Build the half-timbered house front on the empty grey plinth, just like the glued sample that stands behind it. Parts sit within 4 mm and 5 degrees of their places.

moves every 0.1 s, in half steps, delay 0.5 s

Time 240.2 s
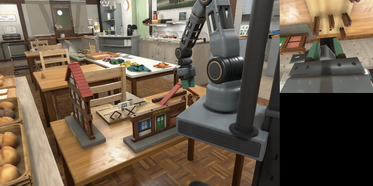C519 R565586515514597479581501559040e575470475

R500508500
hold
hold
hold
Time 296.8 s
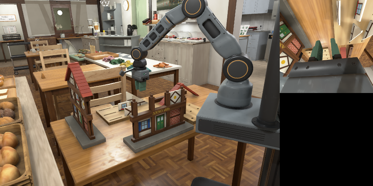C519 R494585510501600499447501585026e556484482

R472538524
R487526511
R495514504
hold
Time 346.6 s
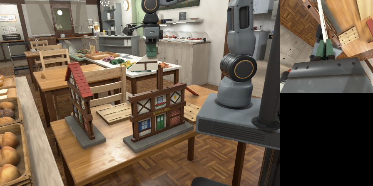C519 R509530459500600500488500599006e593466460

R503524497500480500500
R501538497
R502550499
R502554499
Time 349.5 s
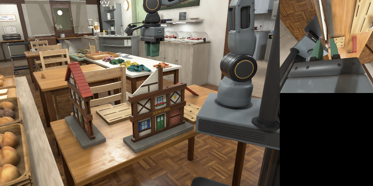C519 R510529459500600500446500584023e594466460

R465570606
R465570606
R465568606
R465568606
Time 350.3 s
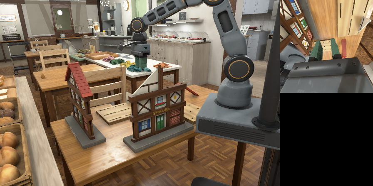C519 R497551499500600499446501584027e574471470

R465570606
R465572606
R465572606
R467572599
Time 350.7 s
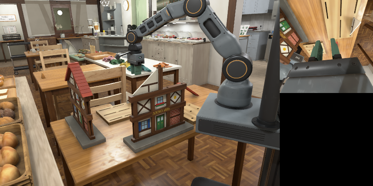C519 R490566521501600499446501584027e560481482

R473572578
R480570555
R488552529
R496534512
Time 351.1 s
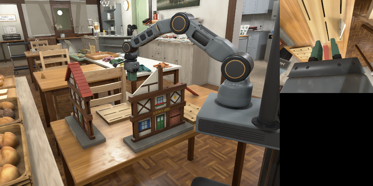C519 R482581544500600499446501584027e549498497

R497516503
R498508501
hold
hold
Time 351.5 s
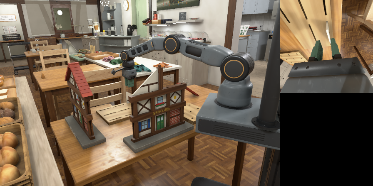C519 R478595559500600499446501584027e542522507

hold
R500516500
R502534499
R502546499
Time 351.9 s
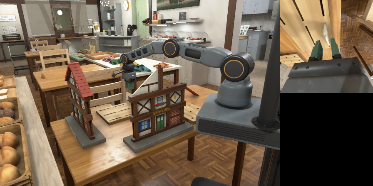C519 R477599560500600500446500584027e542527508

R500544500
R500538500
R498528501500500500474
R500518500
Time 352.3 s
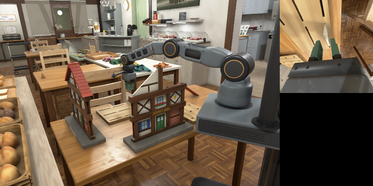C519 R477601560500600500446500584027e541528508

R500510500
R500506500
hold
hold
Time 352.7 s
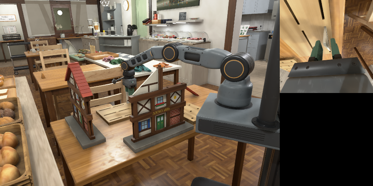C519 R478610559500600500446500584027e541533509

hold
hold
hold
R502480499
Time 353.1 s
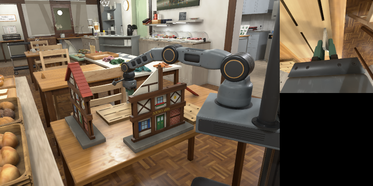C519 R478612559500600500446500584011e541535509

R503458497
R508434485500502500500
R515420470499504498500
R526412450500508500500
R536416431500512500500
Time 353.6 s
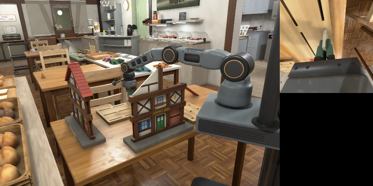C519 R478612559500600500446500584006e541535509

R543418419499514498500
R545422414497514499500
R547422411497516499500
R549420410499516498500
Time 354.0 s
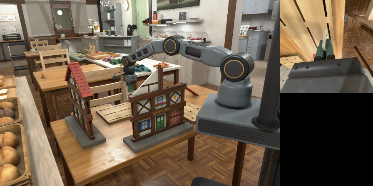C519 R479599556500600500447500585006e542521507

R547420411499514498500
R547420411498514501500
R547420413498516501500
R545422414499516498500
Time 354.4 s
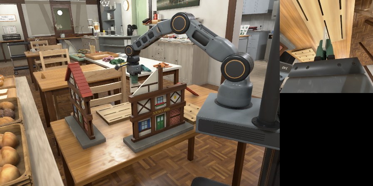C519 R487582540500600500456500590006e551495496

R545422412499514498500
R545422412497514499500
R545422414497516499500
R545420412499516498500
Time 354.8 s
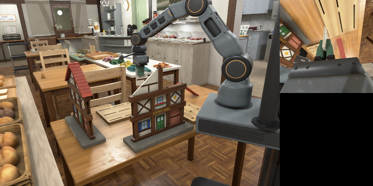C519 R498564521499600500466500594006e565478482

R545420412499514498500
R547420413497514499500
R547420413497516499500
R544424416499516498500
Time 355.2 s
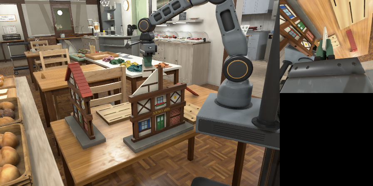C519 R507548503499600500476500597006e581469469

R536440425499512498500
R531462439498510501500
R522496457498508501500
R514524472
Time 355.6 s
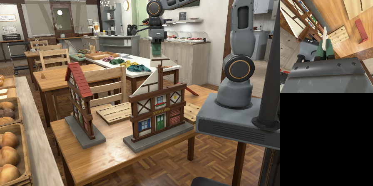C519 R517530484500600500487500599006e598465461

R504532486499502498500
R500524494
R499512498
R500506500
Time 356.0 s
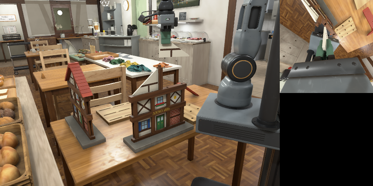C519 R526518468500600500497500600006e611466459

hold
hold
hold
R498506501
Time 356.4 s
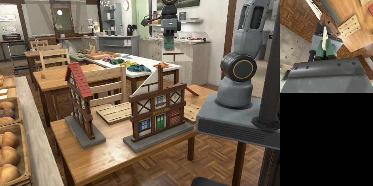C519 R528523464500600500499500600006e612466460

R498512501
R498514501
R500512500
R500512500
R500514500
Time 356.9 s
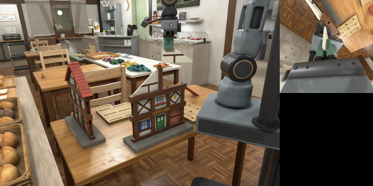C519 R528524464500600500499500600006e612466459

R497512499
R495510497
R496508499500486500500
R499506503500470500500
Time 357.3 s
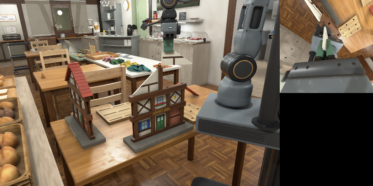C519 R527527464500600500499500600006e612466460

R499506504500464500500
R499506504500464500500
R497508505500462500500
R496508508500462500500
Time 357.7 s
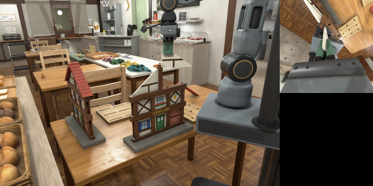C519 R527529464500600500499500600006e611466460

R496506508500464500500
R496508508500466500500
R496522506500478500500
R497540503
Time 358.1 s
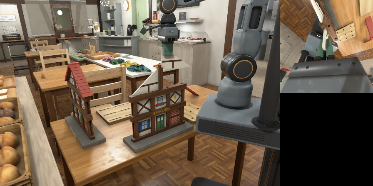C519 R527531464500600500475500597006e610466460

R498550501
R500554500
R500554500
R500552500
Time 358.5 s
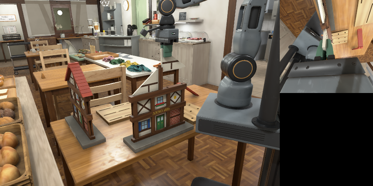C519 R526533466500600500450500586006e609466459

R500540500
R500528500
R500518500
R500510500500500500517
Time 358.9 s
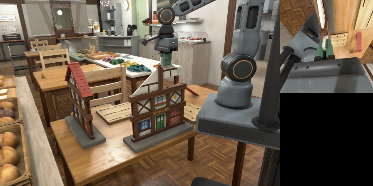C519 R525543466500600500447501585006e606466460

R500504500
R500500500
hold
hold
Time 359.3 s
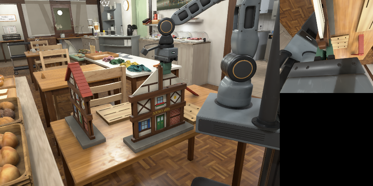C519 R525552466500600500447500585006e602465460

hold
hold
hold
R500482500
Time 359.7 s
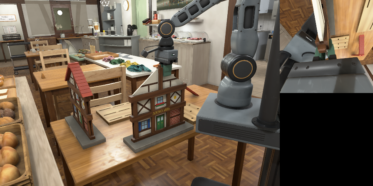C519 R525553466500600500447500585015e601465460

R500460500
R503434501
R502422506
R504432520
R506458536
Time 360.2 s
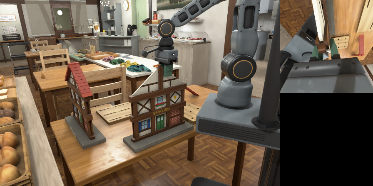C519 R525553466501600500447501585023e602465460

R507492559
R512522580500502500540
R517542597500502500540
R520552607502502499540
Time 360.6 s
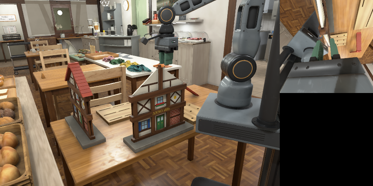C519 R526538467500600500447500585023e607466460

R524556612502502499540
R526558611502502499540
R530556610502500499534
R532558611502500499500
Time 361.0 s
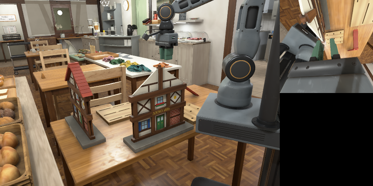C519 R528538481500600499447501585023e607466459

R532556610
R535556606502502499500
R537558608
R541558606
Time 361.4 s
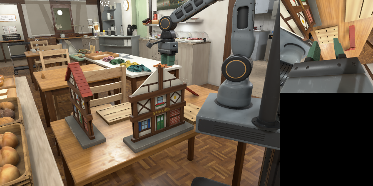C519 R533550505500600499448501586046e599465461

R543556606503502501500
R545556605
R547558605502502499500
R549558606
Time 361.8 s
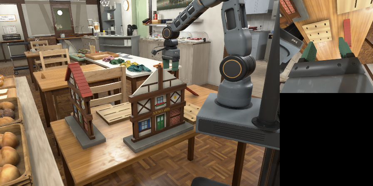C519 R540562528500600499449501586066e590467472

R553556603
R553558596502502499500
R543556581
R532552559
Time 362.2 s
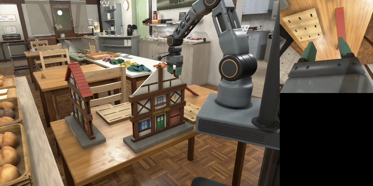C519 R549574550499600499450501586066e584473488

R519540534
R509528514
R502516506
R501506502
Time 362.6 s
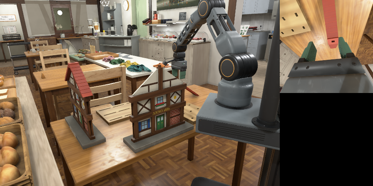C519 R560586571500600499451501587066e584483506

R500502500
hold
hold
R500520500
